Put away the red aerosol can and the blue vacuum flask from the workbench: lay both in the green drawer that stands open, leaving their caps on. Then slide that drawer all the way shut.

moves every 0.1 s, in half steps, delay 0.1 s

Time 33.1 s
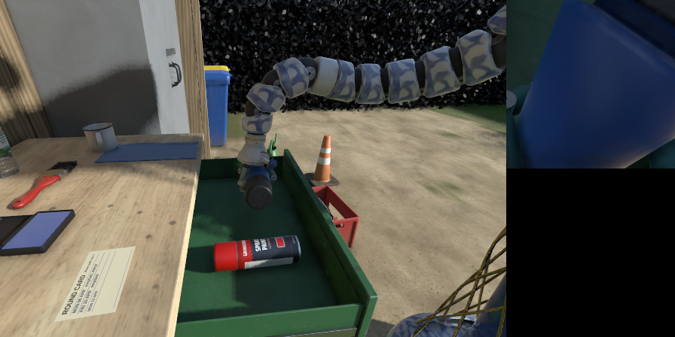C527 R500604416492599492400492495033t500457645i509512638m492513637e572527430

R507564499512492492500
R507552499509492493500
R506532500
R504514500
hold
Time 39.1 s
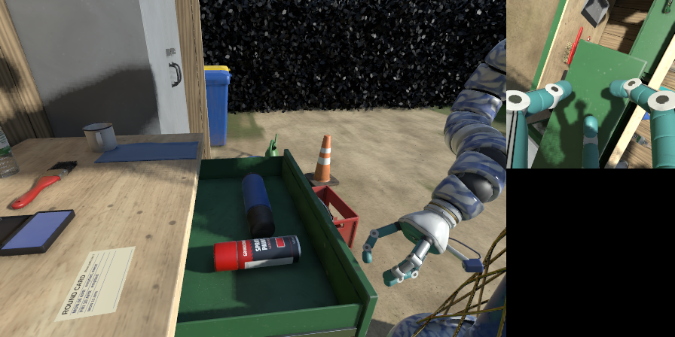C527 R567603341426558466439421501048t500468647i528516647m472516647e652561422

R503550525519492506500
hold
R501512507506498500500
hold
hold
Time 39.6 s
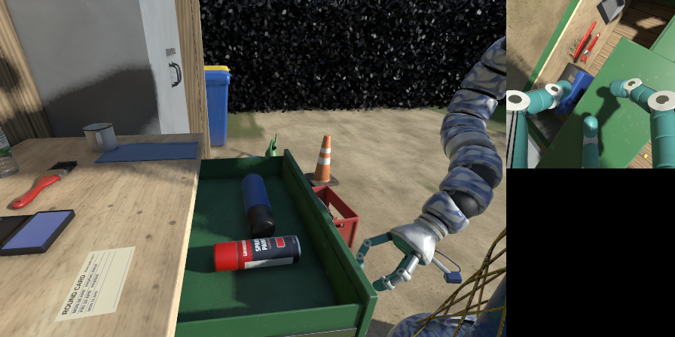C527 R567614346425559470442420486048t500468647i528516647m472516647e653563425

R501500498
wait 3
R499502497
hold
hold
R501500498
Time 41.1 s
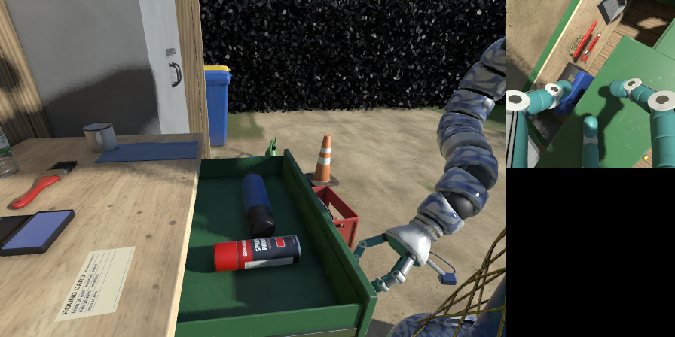C527 R564615346425559470442420486048t500468647i528516647m472516647e649563424

R437498491
R424498490498504504500
R408500488498506504500m496506502e438502468
R391500486500506506500m492509504e429502462
R383500484500506506500m490511505e422500459
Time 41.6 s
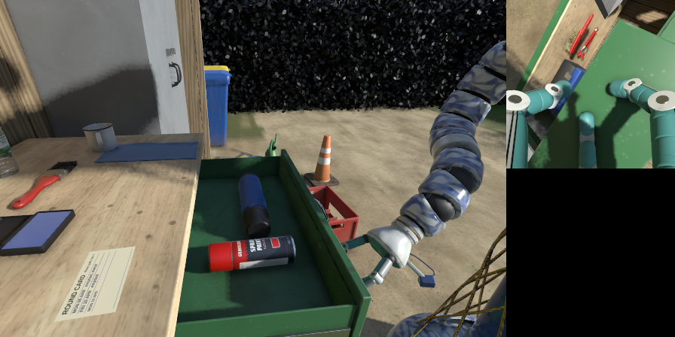C527 R552614345424558471443419488042t500468647i528516647m478507643e640563420

R382500486500506506500i500501500m489513505
R382498486498506506500m487514506
R381498490498508506500m486516505
R380498492500508506500m485517505
R380496492500508506500m485518505
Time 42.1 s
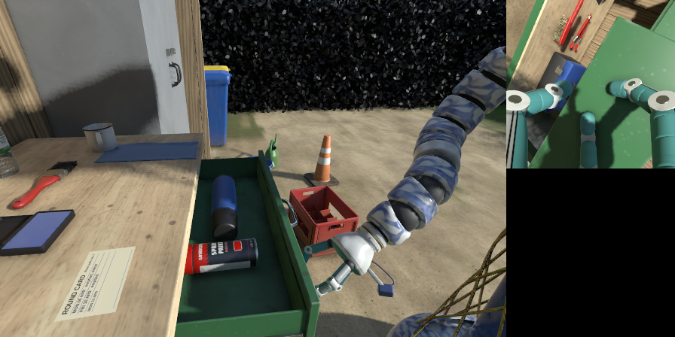C527 R530615342421555474445417491043t500468647i528516647m477510645e627564412

R380496492500506506500m484519505e422494448
R381496490500506506500m483519504e422492448
R380498492500506506500m483519504e421490444
R382498492498506506500m482518503e423490440
R381498494498508506500m483517503e425488436
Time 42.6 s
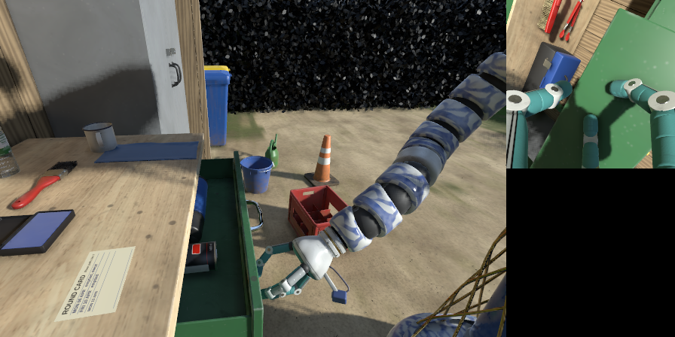C527 R507614341417551478448415495047t500468647i528516647m474515646e613563402

R382498497500508506500
R382498499500508506500m484514502
R383498500500506506500m486512502
R388498499500506506500
R400498500500504504500m488510502
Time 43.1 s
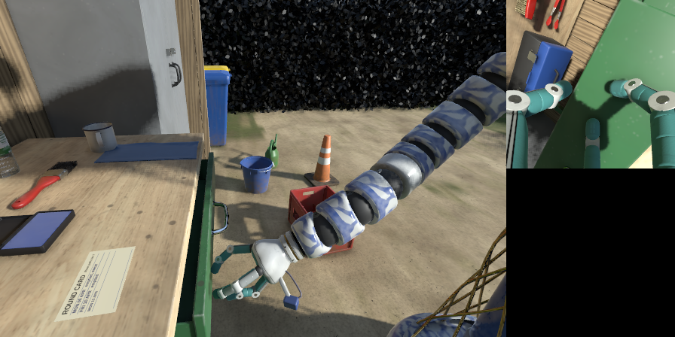C527 R485614341414547482452412499051t500468647i528516647m469520647e599561389

R415498497499504502500m489508502
R433500494m490507502
R444500494m492506502
R453500494500500500500m493505502
R455500494m494504501
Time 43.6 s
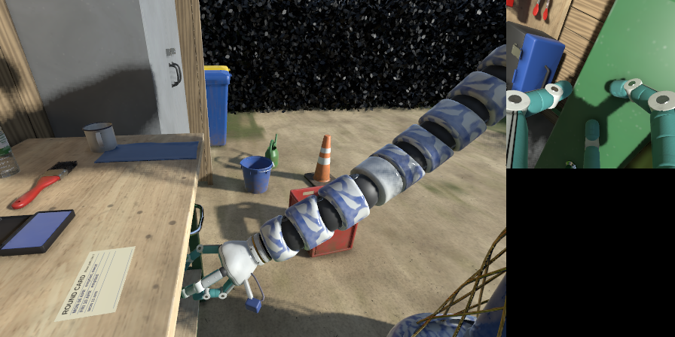C527 R469614341412545484454411501053t500468647i528516647m467521648e587557378

R458502496m495503501
R463500496m497502501
R477498493m504497500
Rm504499500
Rm505502501
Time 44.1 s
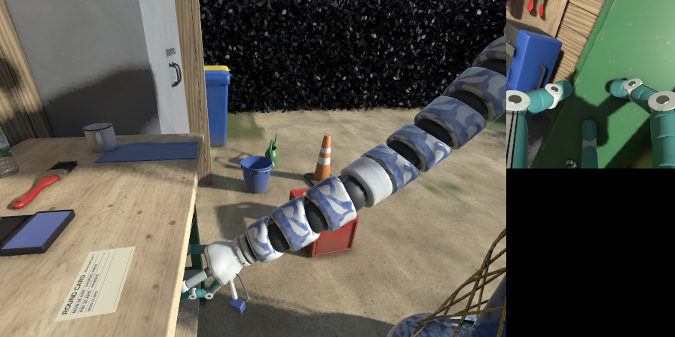C527 R462614341412545485454411501052t500468647i528516647m466516647e581555373

Rm504504501
hold
Ri501502501m503506502
hold
Ri502503502m502508502
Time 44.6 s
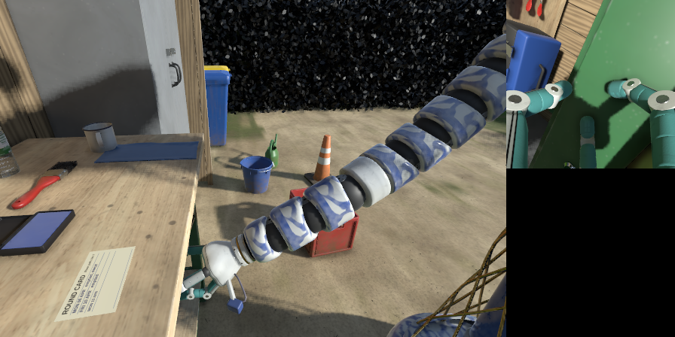C527 R462614341412545485454411501047t500468647i527514646m471512646e581555373

R498502495t500497500i505505502m499510502
R517502496i505506502m499511502
R538500498t500494500i509508502m496514502
R562496502t500492500i512509501m491515501
R583492504i506503499m492507499e578538552
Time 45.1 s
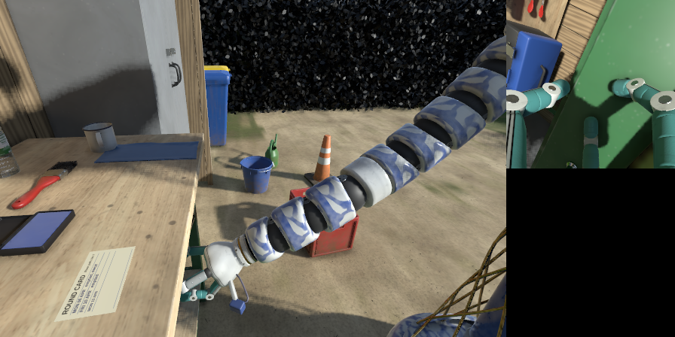C527 R463614341412545484454411501057t500464647i532520647m470521648e582555374

R596490507501498498500t500496500i502500499m495498499e590544554
R604484510502500494500t500488500i509503499m489500499e594540556
R609478514503500493500i509504500m490500500e591528561
R615470510502500490500t500491500
R622470514503498488500t500487500i511506500m489506500
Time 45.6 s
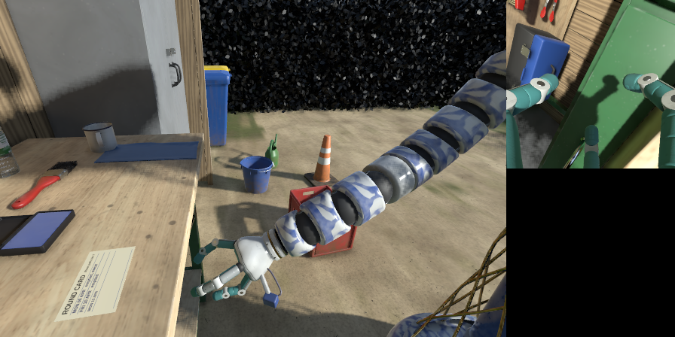C527 R480612343414548484452412500085t500450647i543525647m457526647e598562384

R617468509500498489500t500491500i508505500m492505500
R598474508501498492500t500488500i510506500m490506500
R571482506500500494500
hold
Rm498501499
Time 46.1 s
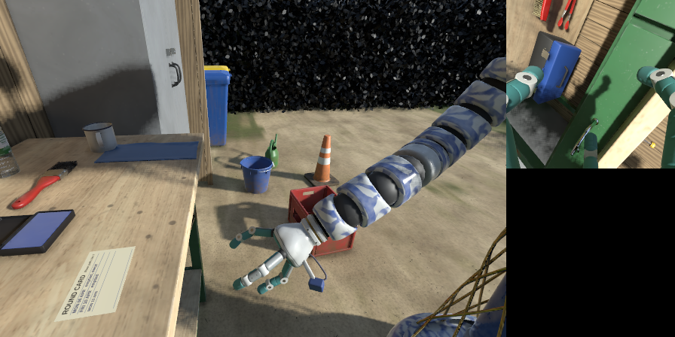C527 R501608345417554484446416499115t500434647i556533647m444533647e612563395

hold
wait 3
R503498499
R504498500
hold
hold
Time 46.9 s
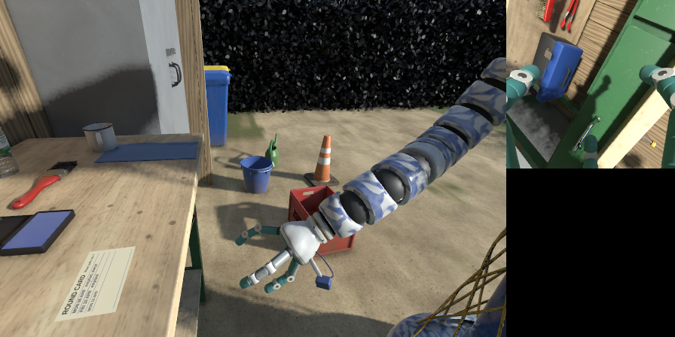C527 R503607345418554484445416499118t500433647i557533647m442534646e614563396

hold
hold
hold
hold
hold
